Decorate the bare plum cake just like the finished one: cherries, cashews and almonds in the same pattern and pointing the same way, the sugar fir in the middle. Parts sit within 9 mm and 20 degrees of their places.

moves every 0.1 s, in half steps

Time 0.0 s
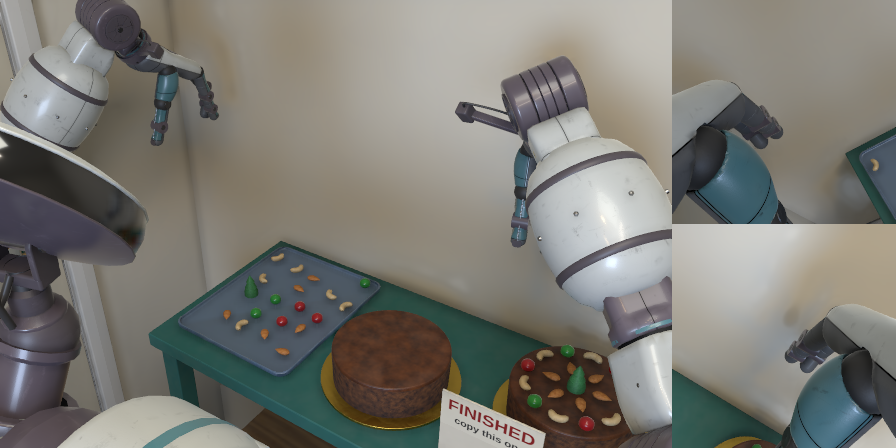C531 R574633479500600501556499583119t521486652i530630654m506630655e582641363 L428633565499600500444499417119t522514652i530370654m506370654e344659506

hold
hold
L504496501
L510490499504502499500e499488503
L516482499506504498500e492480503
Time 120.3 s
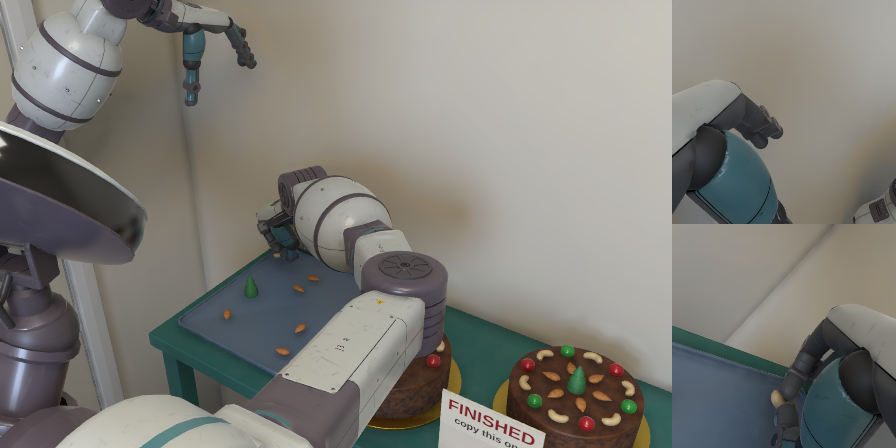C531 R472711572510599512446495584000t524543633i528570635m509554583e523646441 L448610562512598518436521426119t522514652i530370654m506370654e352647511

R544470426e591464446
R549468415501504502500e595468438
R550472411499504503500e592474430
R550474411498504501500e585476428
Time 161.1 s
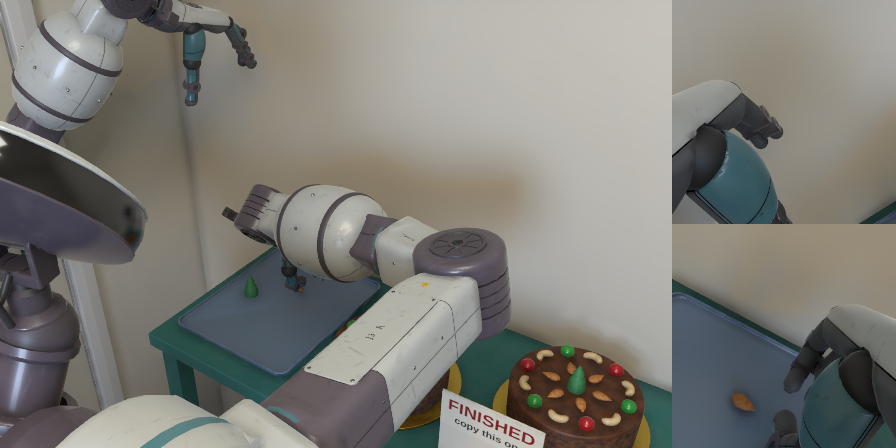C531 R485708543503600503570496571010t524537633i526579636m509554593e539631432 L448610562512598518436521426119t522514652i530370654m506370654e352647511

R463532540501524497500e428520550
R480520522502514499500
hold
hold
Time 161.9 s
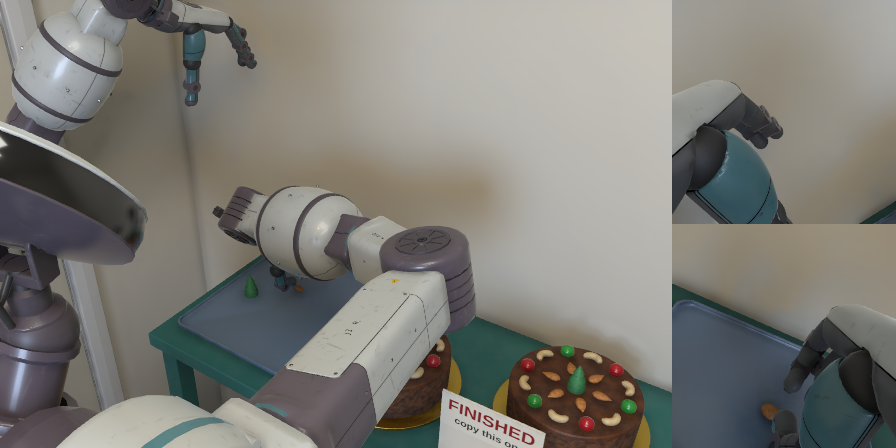C531 R482711547503600503576495564010t524537633i526579636m509554593e529634438 L448610562512598518436521426119t522514652i530370654m506370654e352647511

R496528506
R496528506
R497518503
hold
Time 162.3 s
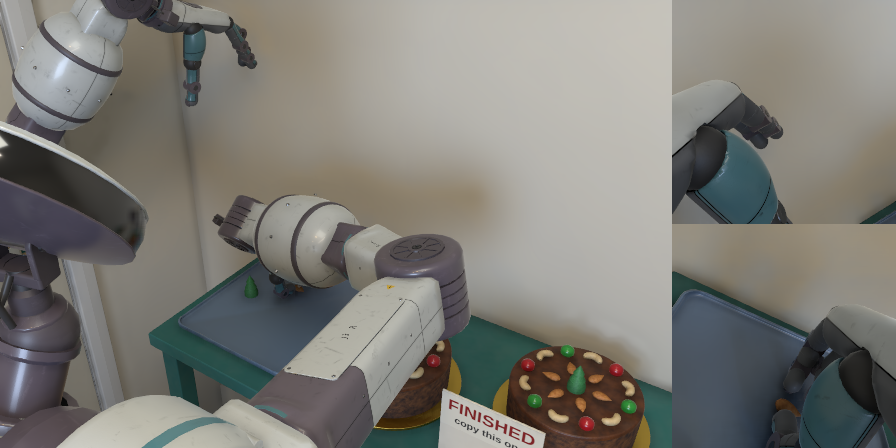C531 R481717548503600503576495564010t524537633i526579636m509554593e527638439 L448610562512598518436521426119t522514652i530370654m506370654e352647511

hold
Rt500503500i500498500
Rt500506500i501495500
hold
Ri501495500
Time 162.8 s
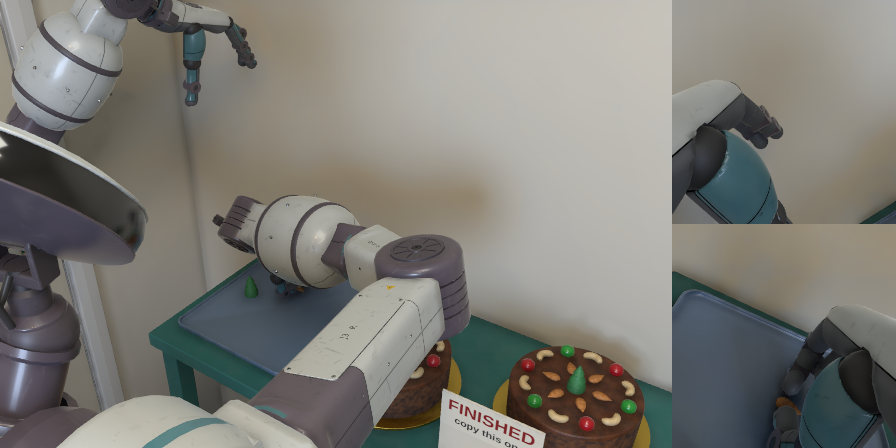C531 R481717548503600503576495564003t524541633i527575636m509554593e527638439 L448610562512598518436521426119t522514652i530370654m506370654e352647511

Rt500502500i500495500
Rt500502500i500495500
Rt500498500i500499499
Rt500501499i500498498m500500497
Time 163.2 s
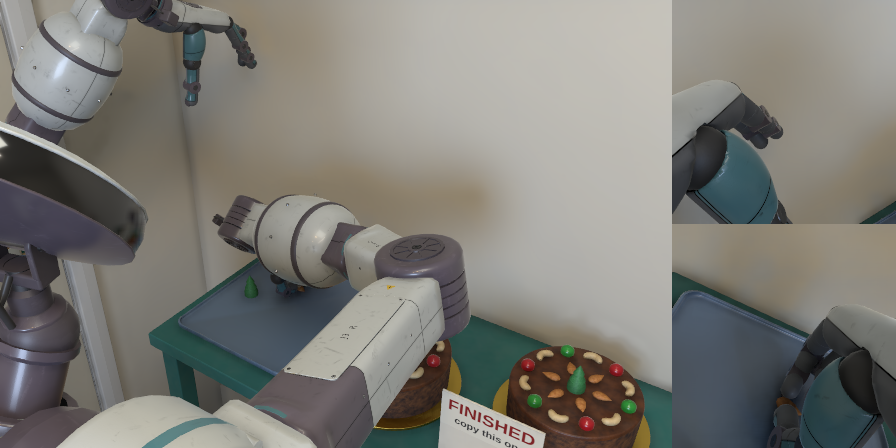C531 R481716548503600504576495564001t524542633i527572636m509554593e527638439 L448610562512598518436521426119t522514652i530370654m506370654e352647511

Rt500501498m500499496
Rt500504499i500496499
Rt500503499i500497499m500500496
R500496500t500502500i500498500m500500496
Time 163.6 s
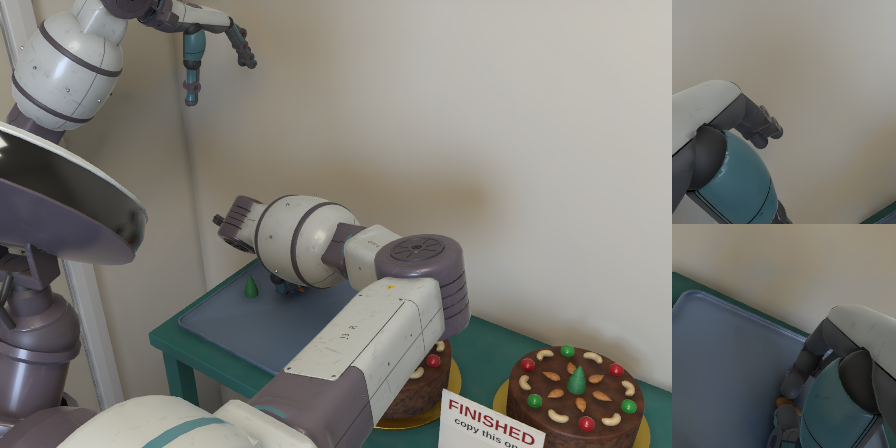C531 R481716548503600504576495564000t524542633i527572636m509553588e527638439 L448610562512598518436521426119t522514652i530370654m506370654e352647511

R500492500
R502484499m500501498
R502474495t500503499i500497499e506478498
R512460481500496500500
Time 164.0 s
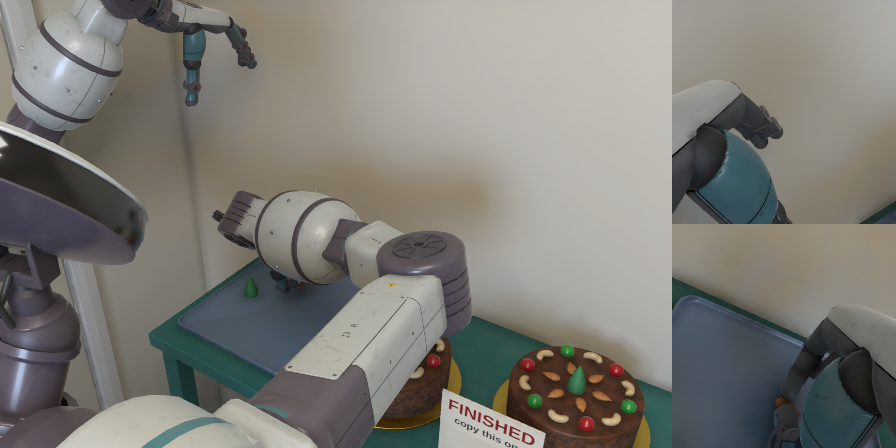C531 R481713548504600504576495564001t524542633i527572636m509554585e528636439 L448610562512598518436521426119t522514652i530370654m506370654e352647511

R524450466500494500500
R541450446500492500500
R551454432498490501500e577466442
R559460425498490501500i501497498e580462432
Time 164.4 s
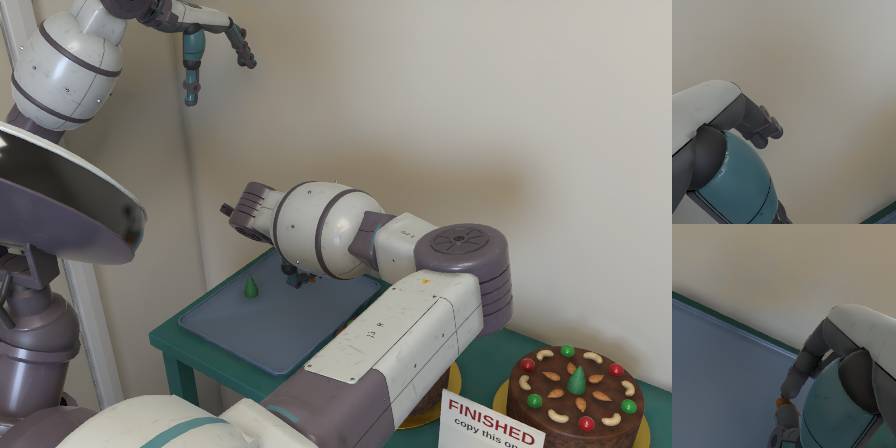C531 R489703537504600504572494569001t524542633i527572636m509555585e541629430 L448610562512598518436521426119t522514652i530370654m506370654e352647511

R558468421498490501500e578468427
R558472421498490501500t501504498i501496498m500500499e575478423
R559476419498490501500m500500498e570480421
R561478420498490501500m500500497e569480413
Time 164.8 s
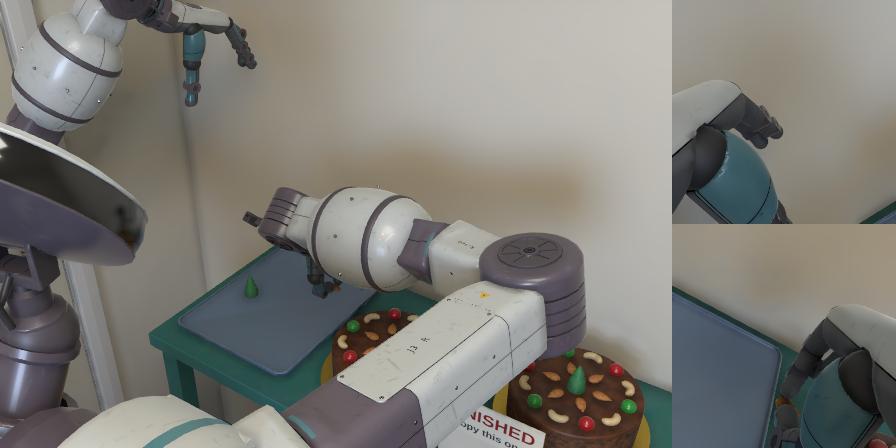C531 R499697522504600504568494574001t524542633i527572636m509555584e558623413 L448610562512598518436521426119t522514652i530370654m506370654e352647511

R561480418498490501500e566482408
R561484418498490501500e561488405
R561486418498490501500e556488403
R559490419498490501500e554492397
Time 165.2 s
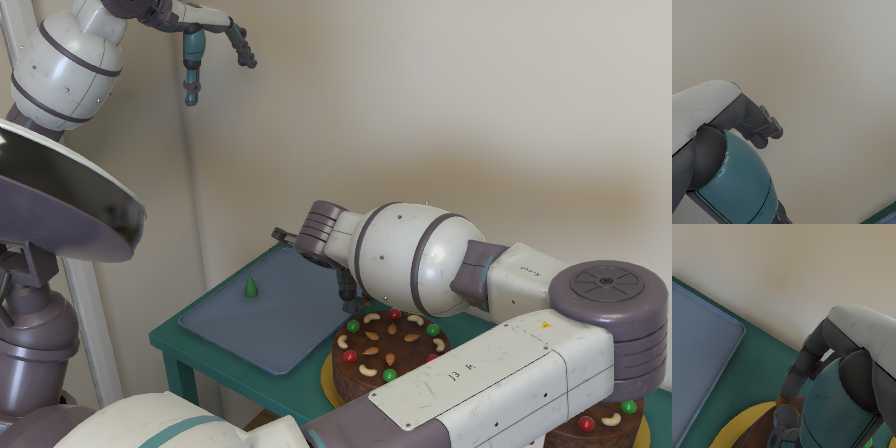C531 R512693505504600505562494579001t524542633i527572636m509555582e571620393 L448610562512598518436521426119t522514652i530370654m506370654e352647511

R561492418498492501500e550496392
R561496418498492501500e541498393
R558502421498490501500e538502390
R547512433498492501500e528508408
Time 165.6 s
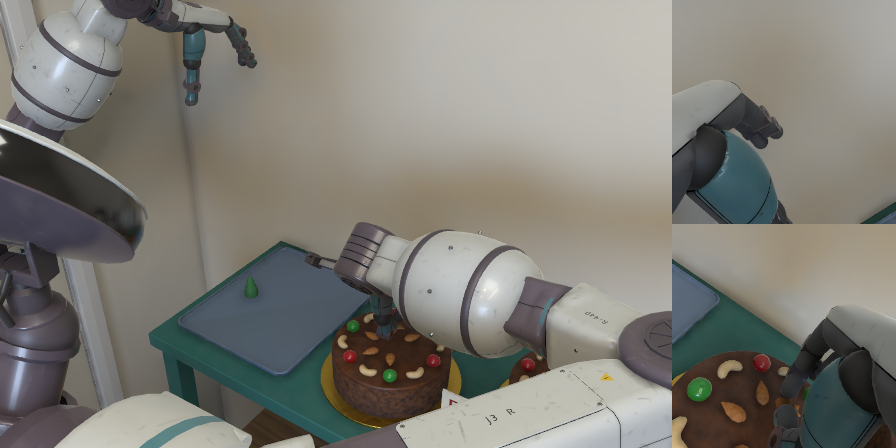C531 R525692487503600505556494583001t524542633i527572636m509555582e581620370 L448610562513598518436522426119t522514652i530370654m506370654e352647511

R534518452498494501500e516512435
R518512479e509506465
Rt500503499i500497499e502504493
Rm500500501
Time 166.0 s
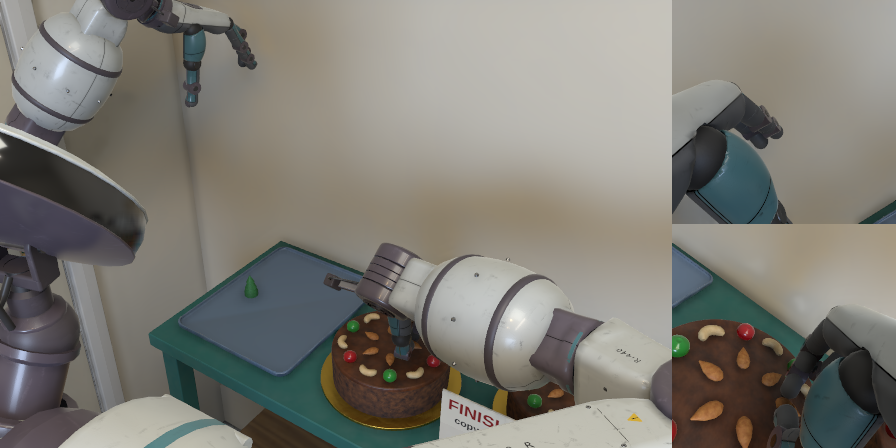C531 R531695478503600504553495585001t524542633i527572636m509555582e583622361 L448611562512598517436521426119t522514652i530370654m506370654e352647511

Rm500500502
R499504498m500500503
R499512498500508500500
R498524501500514500500
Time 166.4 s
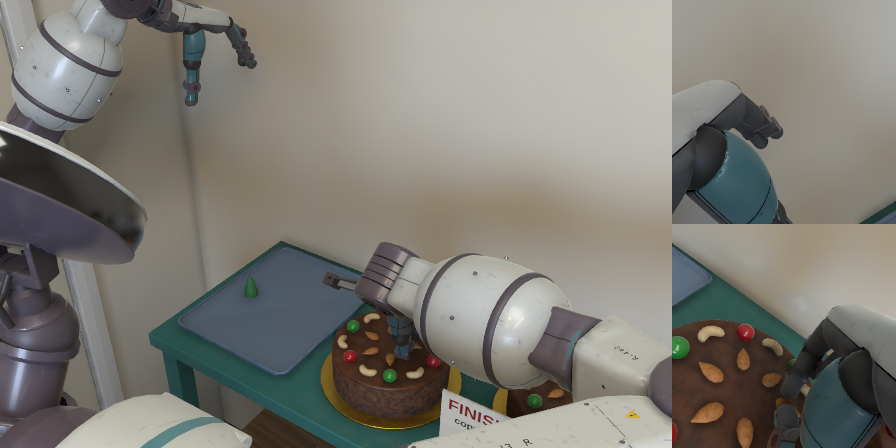C531 R531695478503600504555495584001t524542633i527572636m509555584e583622361 L448610561512598518436521426119t522514652i530370654m506370654e352647511

R497524503500512500500
R499516503t500502499i500498499
R500506500t500501500i500499500
Rt500499500i500501500
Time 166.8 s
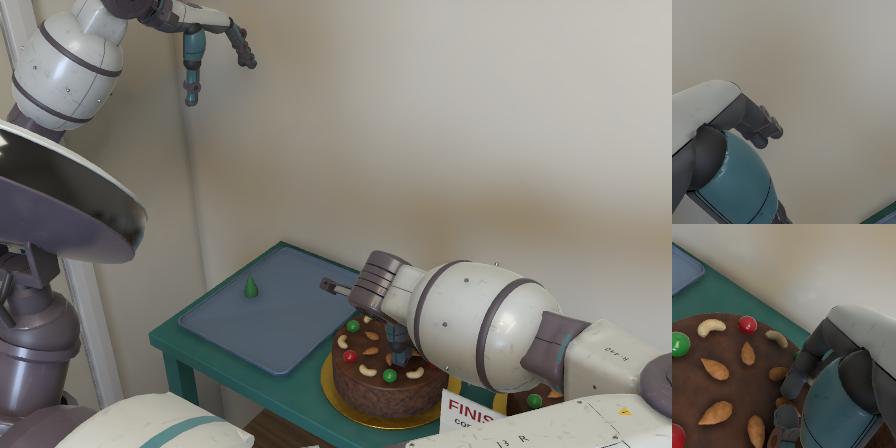C531 R531699479503600504559495581001t524542633i527572636m509555585e582624364 L448610562512598518436521426119t522514652i530370654m506370654e352647511

hold
Rt500498500i500502500
Rt500496500i499505500m500500503
Ri499506499m500500506
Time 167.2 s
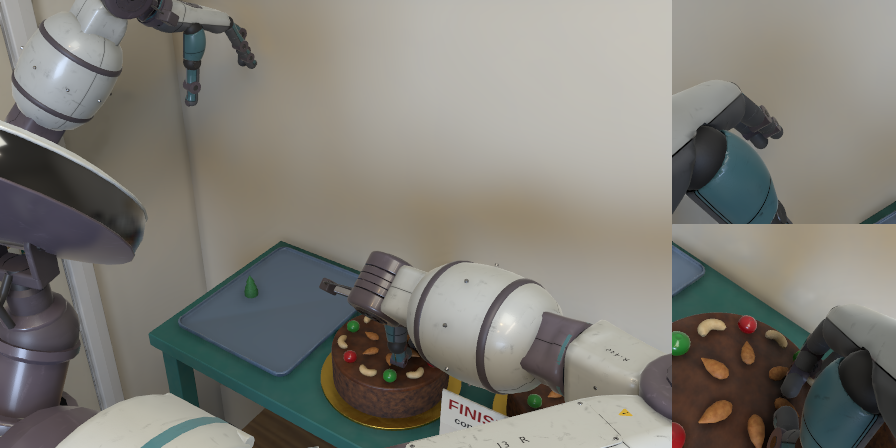C531 R531699478503600504559495581004t524540633i527574636m509555585e582624364 L448610562512598518436521426119t522514652i530370654m506370654e352647511

Rt500498500m500500506
Rm500500505
Rt500501500i500500499
R500498500i500499500
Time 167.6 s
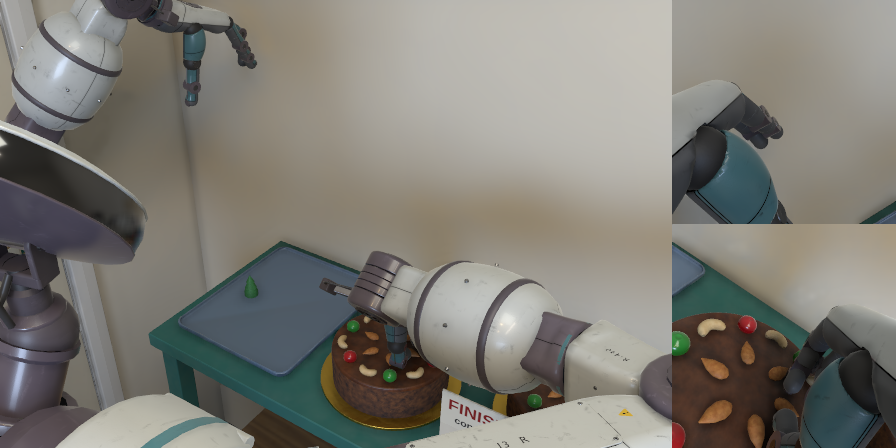C531 R531699478503600504559495581008t524538633i526578635m509554592e582624364 L448610562512598518436521426119t522514652i530370654m506370654e352647511

R497482503
R490468508t500498500i499502501e498478507
R466466531t500494500i499506500e489476542
R440474554500498500500t500492501i499507500e475480581
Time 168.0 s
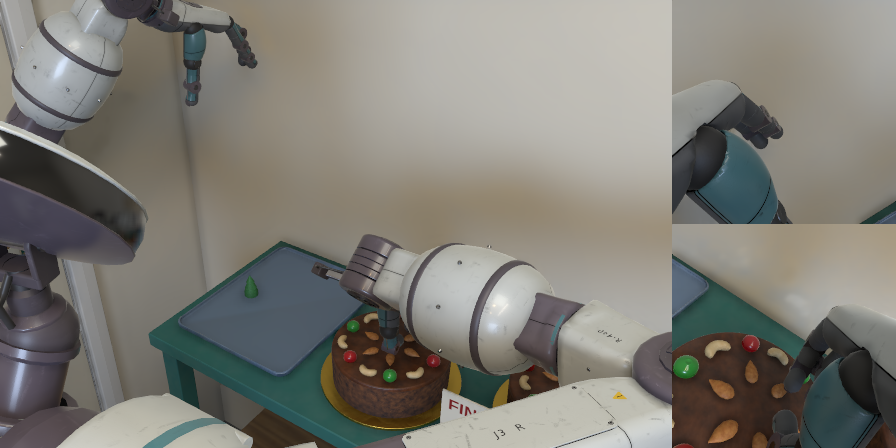C531 R526693483503600504559495581012t524535633i526581635m509554592e581621367 L448610561512598518436521426119t522514652i530370654m506370654e352647511

R423488571t500494500e465488603
R418494577e462494604
R419500572e455504604
R421500571502498499500e450500600
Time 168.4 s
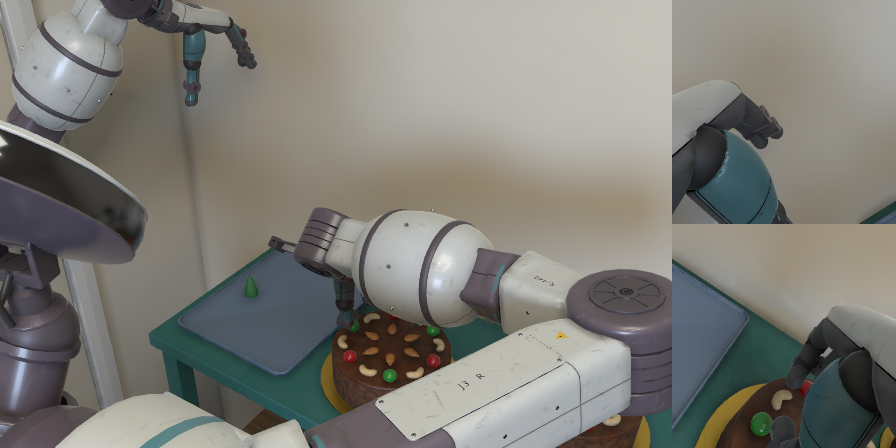C531 R509692499503600504558496581018t524531633i525585635m509554592e573619390 L448610562512598518436521426119t522514652i530370654m506370654e352647511

R420504570e448506594
R419506572e443504592
R419510572500498500500e437508589
R422510573e436508583
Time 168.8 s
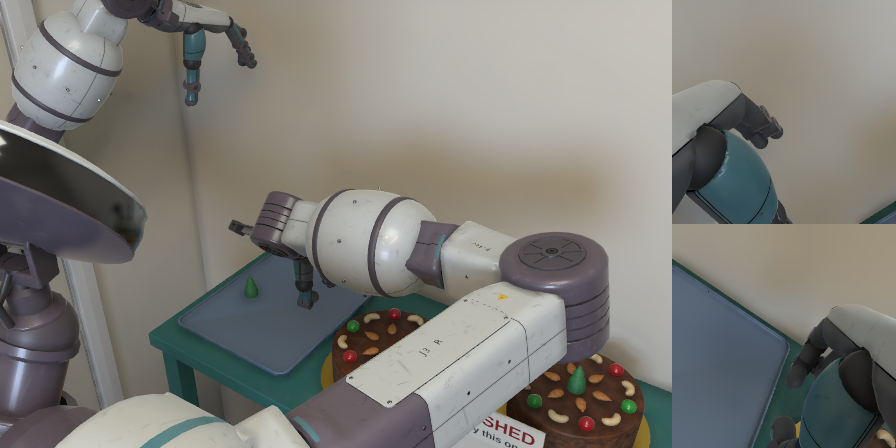C531 R491693514503600503557496582018t524531633i525585635m509554592e560620410 L448610562512598518436521426119t522514652i530370654m506370654e352647511

R421512571e432514580
R421514571502498499500e430514575
R421514571e425514572
R421516571e425520566
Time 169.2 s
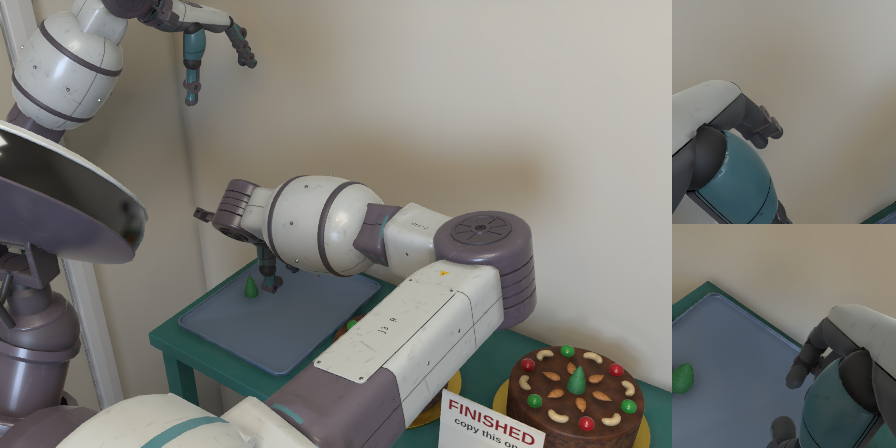C531 R474696530503600503556496583018t524531633i525585635m509554592e544623427 L448610562512598518436521426119t522514652i530370654m506370654e352647511

R422522569502498499500e422524563
R426524568e422522556
R439530557503498501500e435524544
R457532540e453520529
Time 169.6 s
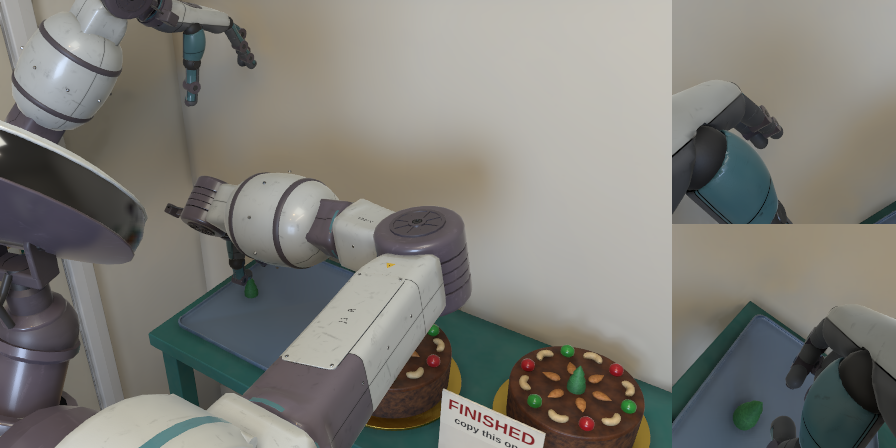C531 R459702543503600503555496583018t524531633i525585635m509554592e527628440 L448610562512598518436521426119t522514652i530370654m506370654e352647511

R479520520e475514515
R496508506
hold
hold
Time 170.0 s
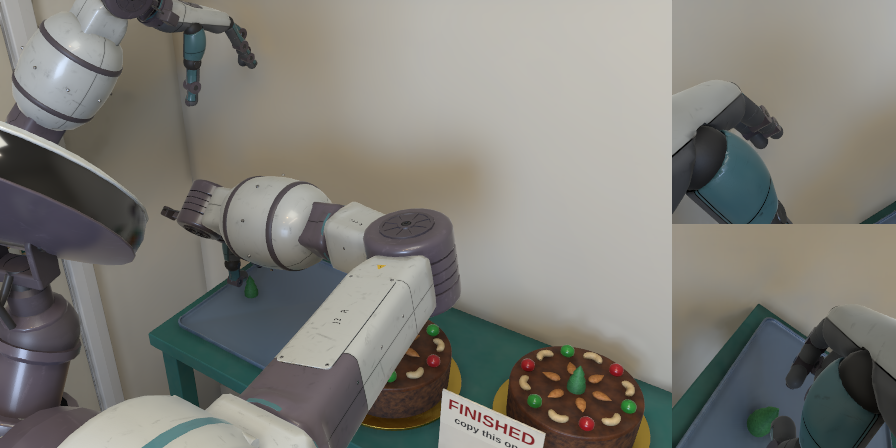C531 R458704545502600504555495583018t524531633i525585635m509554592e524630441 L448610562512598518436521426119t522514652i530370654m506370654e352647511

R500520500
R498540501
R498548501
R499542503e494520502
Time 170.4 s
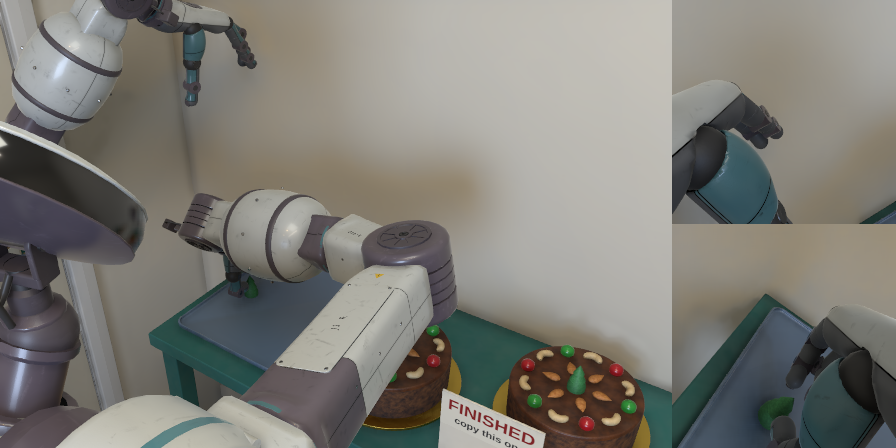C531 R458712545503600504555495583018t524531633i525585635m509554592e523634442 L448610562512598518436521426119t522514652i530370654m506370654e352647511

R498532501
R500518500
hold
hold
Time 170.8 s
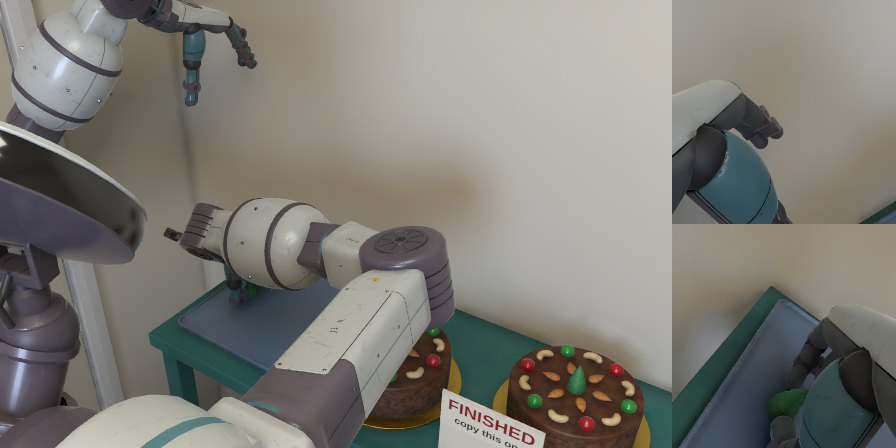C531 R458715545503600504555495583018t524531633i525585635m509554592e523636442 L448610562512598518436521426119t522514652i530370654m506370654e352647511

Rt500502500i500498500
Rt501505500i501495500
Ri501495500
Rt500504500i501495500
Ri501495500
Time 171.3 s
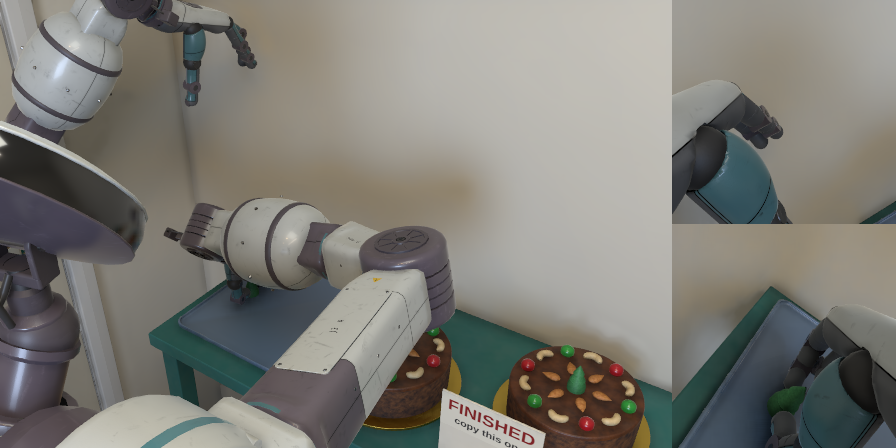C531 R458715545503600504555495583011t524536633i526580635m509554592e523636442 L448610562512598518436521426119t522514652i530370654m506370654e352647511

Ri500495500
Rt500497500i500499500
Rt500500499i500498499m500500499
Rt500502498i500498498m500499496
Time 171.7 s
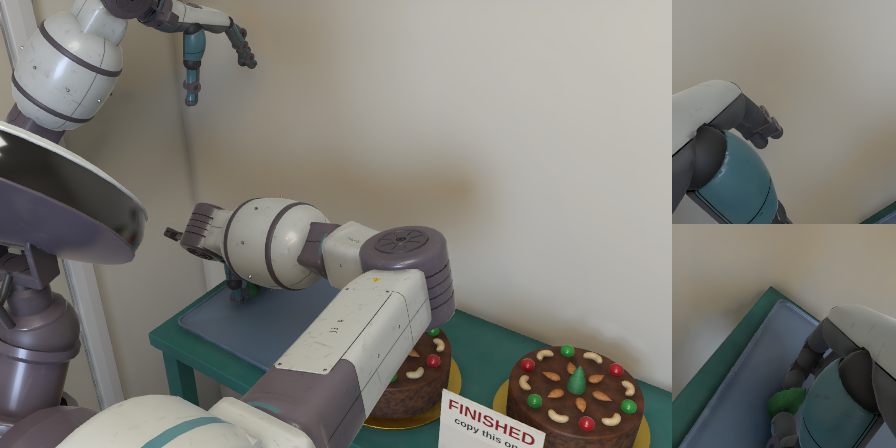C531 R458715545503600504555495583011t524535634i526577636m509554592e523636442 L448610562512598518436521426119t522514652i530370654m506370654e352647511

Rt501504498i501497498
Rt501504499m500500496
R499496498m500500496
R499490498t500503499i500496499m500500496
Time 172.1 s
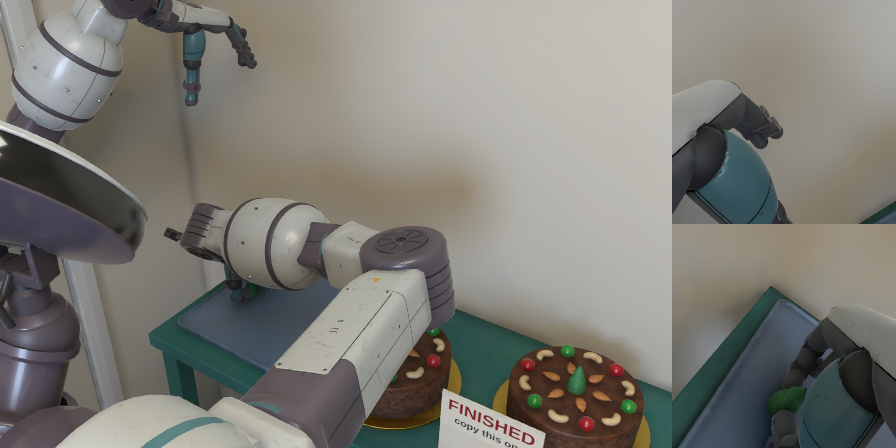C531 R458715545503600504555495583010t525536633i527577635m509554588e523636442 L448610562512598518436521426119t522514652i530370654m506370654e352647511

R502480499m500500496
R507472496
R523462480500502500500m500501497e525472487
R541456460e548464473
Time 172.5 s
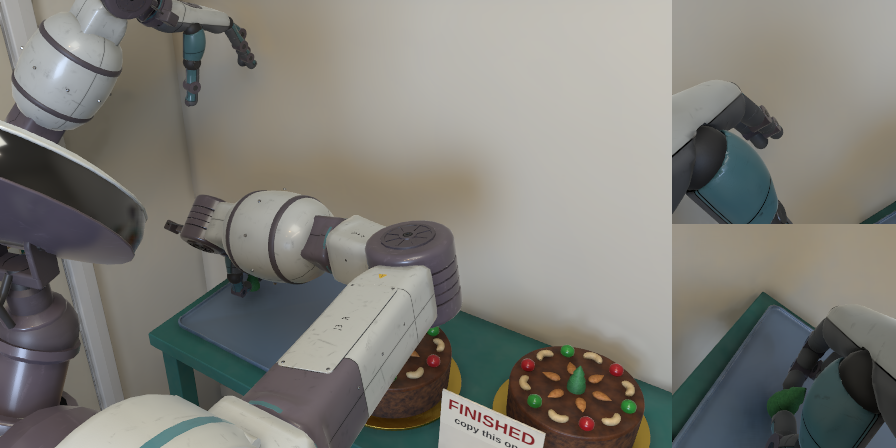C531 R459711544503600504555495583009t525536633i526577635m509554583e526633440 L448610562512598518436521426119t522514652i530370654m506370654e352647511

R560456446500504500500e566466458
R569460436e572468450
R574462432498504501500e575472442
R574466432498504501500e572474439
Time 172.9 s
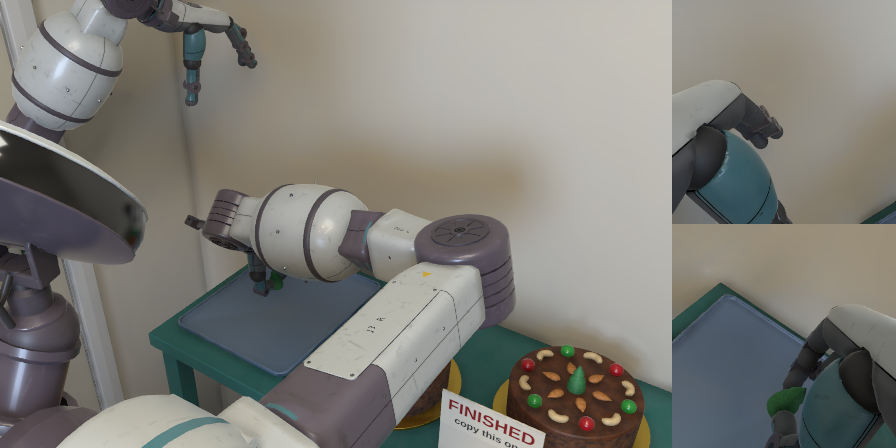C531 R474700530503600505558494581010t525536633i526577635m509555582e541626430 L448610562512598518436521426119t522514652i530370654m506370654e352647511

R575470430498504501500e569480436
R575472430497504499500e569476430
R577476429497504499500e566478427
R577476429498504501500e563484424
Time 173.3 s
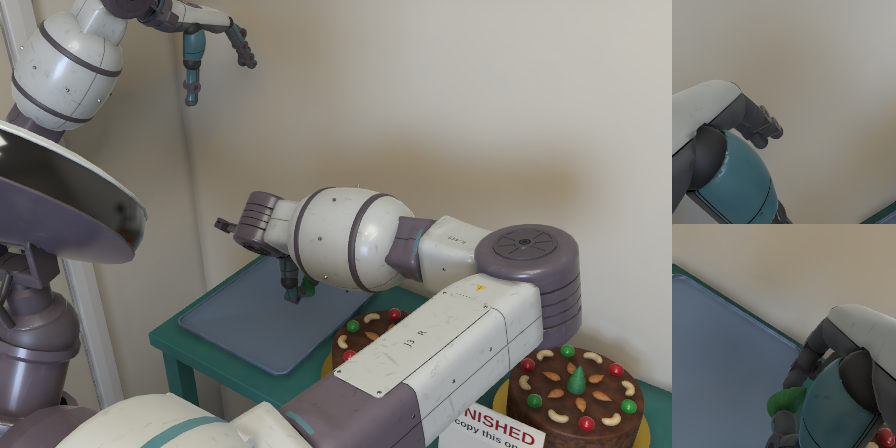C531 R490694515503600505560494580010t525536633i526577635m509555582e556621415 L448610562513598518436521426119t522514652i530370654m506370654e352647511

R577482429498504501500e559486420
R577482429498504501500e554484418
R577484429497504499500e553490414
R577490429498504501500e551496409
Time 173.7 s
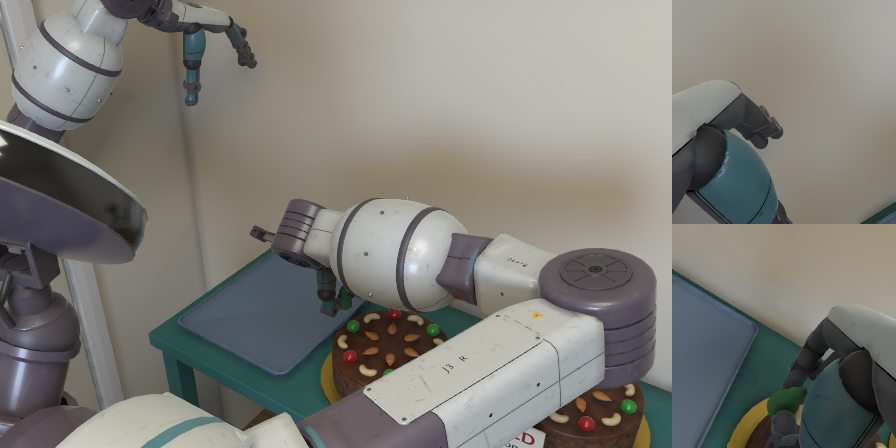C531 R506690500503600505562494578010t525536633i526577635m509555582e569618396 L448610562513598518436522426119t522514652i530370654m506370654e352647511

R579496429498506501500e545498409
R576502432e540498408
R558522446498504501500e530508428
R538532464
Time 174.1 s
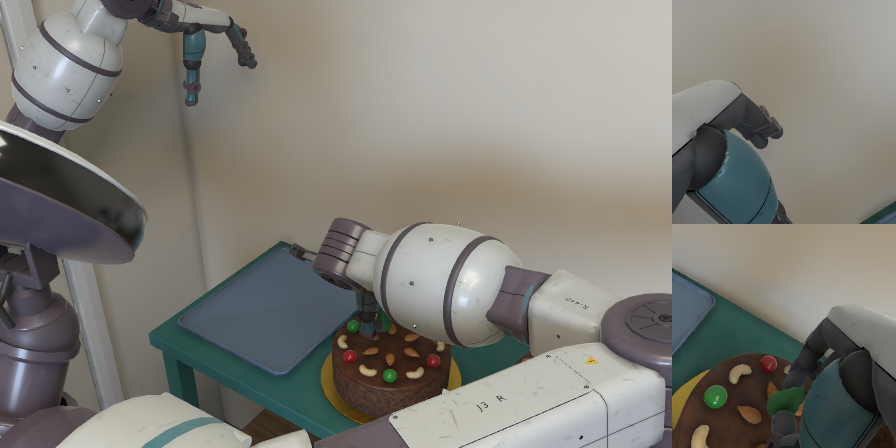C531 R522692486503600504565495576010t525536633i526577635m509555582e578619377 L448610561512598518436521426119t522514652i530370654m506370654e352647511

R519524483
hold
hold
hold
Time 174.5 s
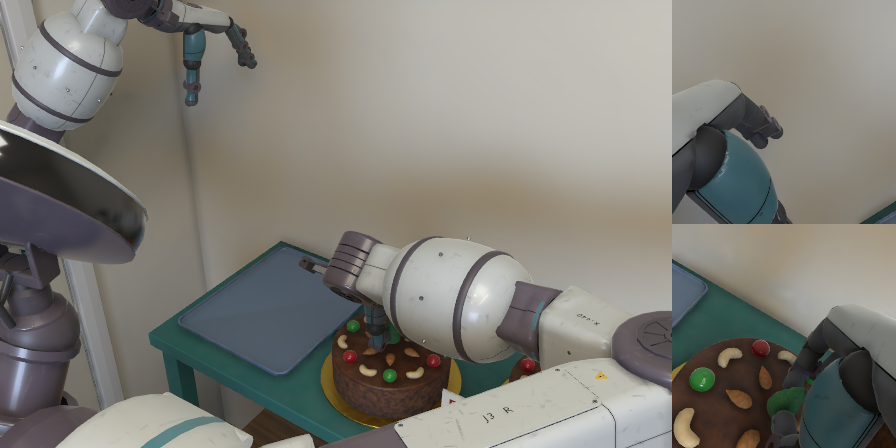C531 R524695484503600504565495576010t525536633i526577635m509555582e579621374 L448610562512598518436521426119t522514652i530370654m506370654e352647511

R499510498
R499518498
R499520498
R500514500t500502499i501497499m500500499
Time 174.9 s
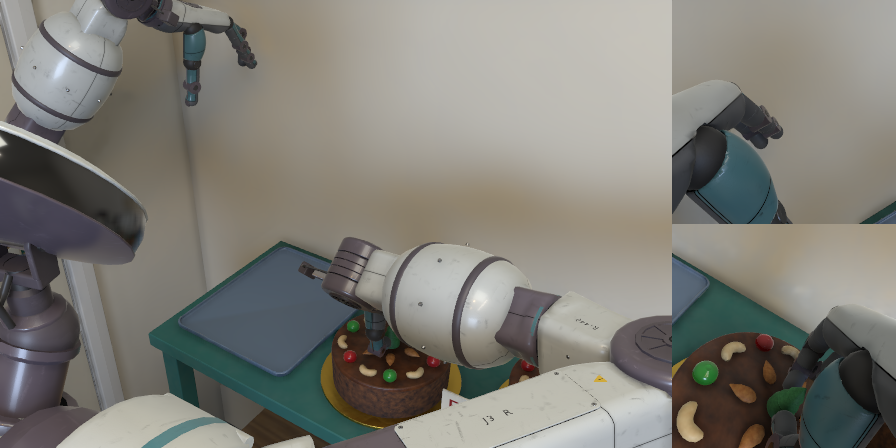C531 R524698483503600504565495576010t525536633i526577635m509555582e579623375 L448610562512598518436521426119t522514652i530370654m506370654e352647511

Rt500501500i500499500m500500499
Rt500499500i500501500m500500501
Rm500500501
Rt500499500i500501500
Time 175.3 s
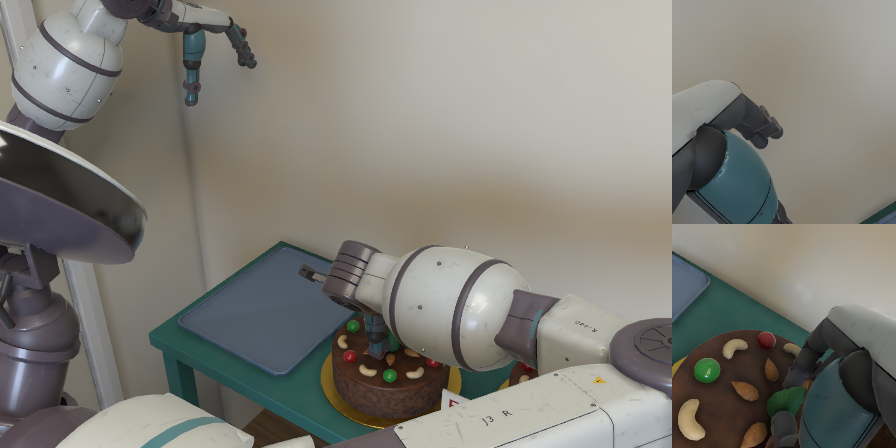C531 R524698483503600504565495576011t525535633i526578636m509555582e579623375 L448610562512598518436521426119t522514652i530370654m506370654e352647511

Rt500498500i500501500
Rt500497500i499503500
Rt500497500i499504500
Rt500499500i500504500m500499505
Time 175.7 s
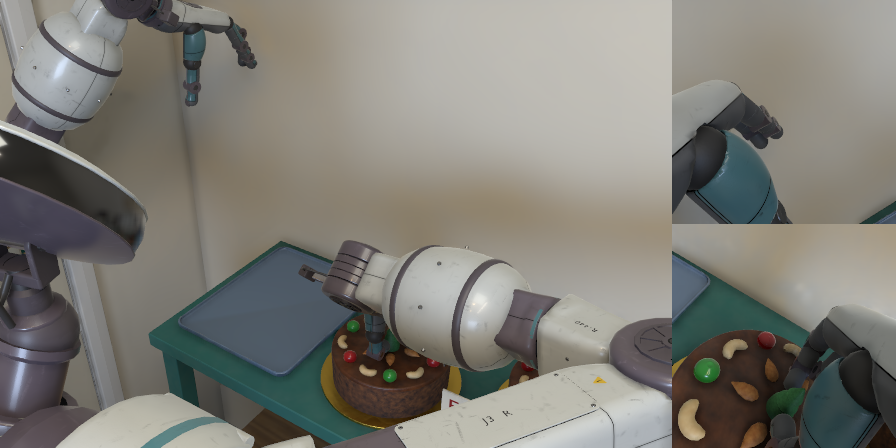C531 R524698483503600504565495576015t524532633i526581636m509555582e579623375 L448610562512598518436521426119t522514652i530370654m506370654e352647511

Rt500501500m500500507
R500498500m500500508
R500482500m499500506
R497462499t500499500i500502499e497474499
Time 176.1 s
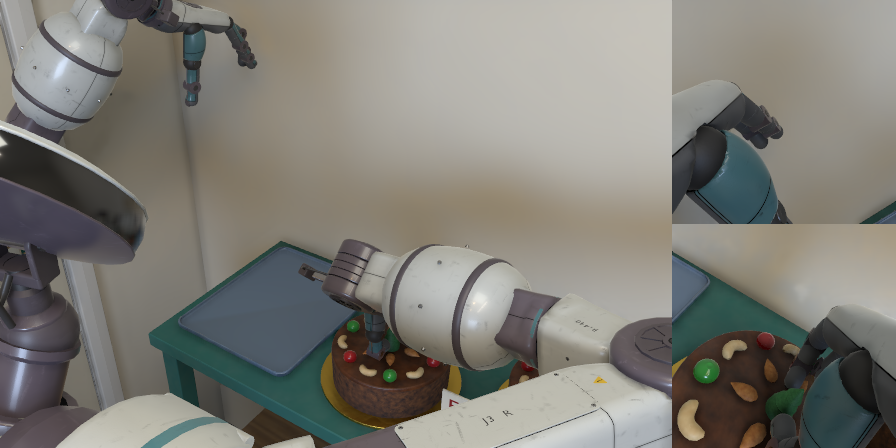C531 R524697483503600504565495576016t524533633i526583636m509554590e579623375 L448610562512598518436521426119t522514652i530370654m506370654e352647511

R484440495499502498500t500495500i499505499m500500502
R465428491499504498500t500492502i499508500
R442432484500506500500t499490504i498510504m500500501e486462528
R423438480500508500500t496489510i498508508e479460545
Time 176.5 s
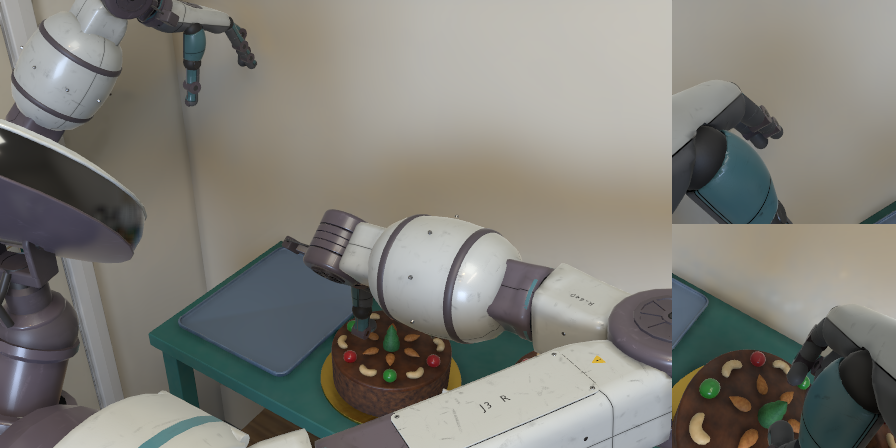C531 R517683481503600504567495574027t524525635i525591636m509554592e578615377 L448610562512598518436521426119t522514652i530370654m506370654e352647511

R414444477500510500500t496490513i497511514e469460557
R409448476497508499500t498491514i498507514e466458562
R409450474497508499500t501490510i498511510e461460566
R407448477498508501500t503490505e456458568
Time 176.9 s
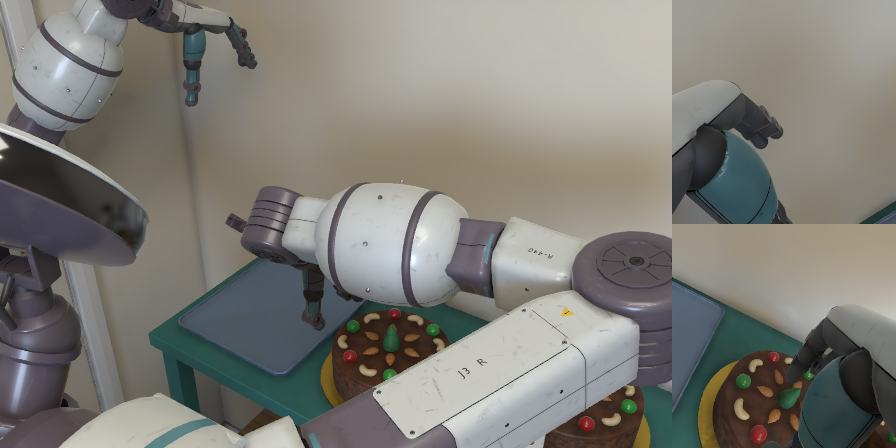C531 R498671476504600504572494569046t521512651i522603653m508554593e571606390 L448610562512598518436521426119t522514652i530370654m506370654e352647511

R405454475498510501500t503488502i500512502e447454573
R407460475498508501500t502490501i500511501e435422564
R421470479497506499500t501492500e431396547
R437482483497506499500t497496500e439418538
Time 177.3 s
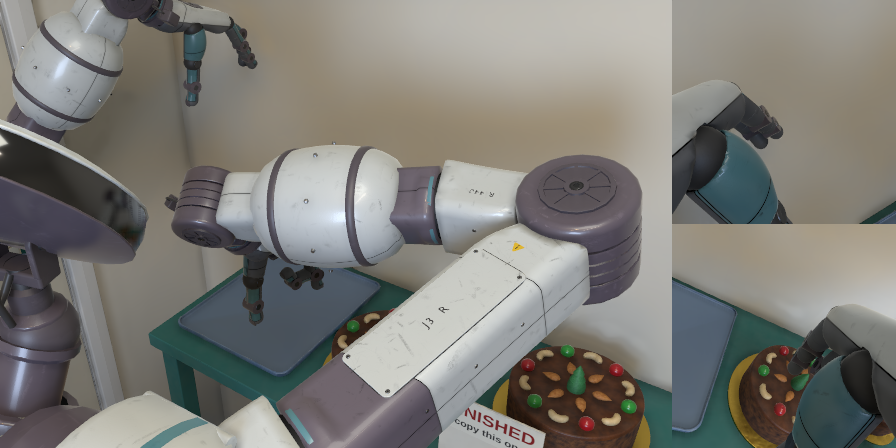C531 R479663471504600504576494565066t524500653i521618655m508554593e558590402 L448610562512598518436521426119t522514652i530370654m506370654e352647511

R464490489t497498500e467464522
Re491490505
hold
hold
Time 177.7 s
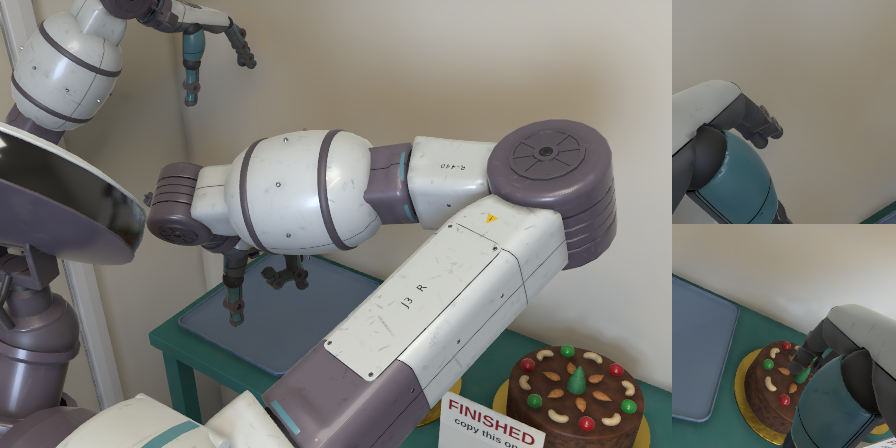C531 R475662469504600503577495564068t521498653i521618655m508554593e554586405 L448610562512598518436521426119t522514652i530370654m506370654e352647511

hold
hold
R498500501
hold
